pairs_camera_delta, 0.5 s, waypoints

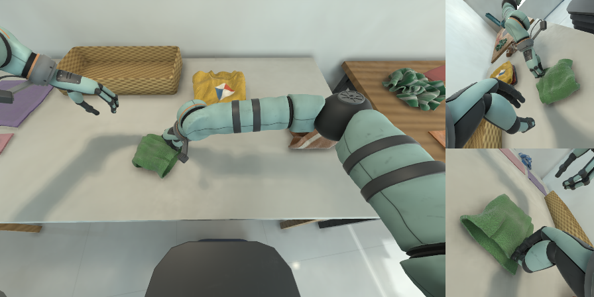R -148 -1 531, 0 51 86, -89 -39 24, 0, tips 10 43 100, 17 41 102, 3 44 103. L -324 -105 440, 0 51 86, -96 23 -14, 31, tips 13 -18 105, 18 -61 105, 3 -61 106. Base. Head 0 45. Camera 467, 0 -51 -86

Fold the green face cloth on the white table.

R: position x=+1 y=-17 z=-26 rotation rx=-0.1 ry=-0.1 rz=+0.6 thumb thumb_x=+2 thumb_y=-5 thumb_z=+5 index index_x=+1 index_y=+3 index_z=+3 middle middle_x=+1 middle_y=-2 middle_z=+2 | L: position x=+0 y=+0 z=+0 grip=-1 thumb thumb_x=+0 thumb_y=+1 thumb_z=-1 index index_x=+0 index_y=+0 index_z=+0 middle middle_x=+0 middle_y=+0 middle_z=+0 | base forward=+0 left=+0 turn_left=+0.0 | head pan=+0.1 tilt=+0.0
